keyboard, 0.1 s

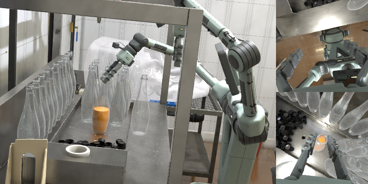R -113 438 1927, -61 77 -20, -30 0 95, 32. L 172 279 1586, 0 100 0, 4 0 100, 116. Camera 1494, 2 25 97, 100 -9 0

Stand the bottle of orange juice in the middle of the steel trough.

R> x4
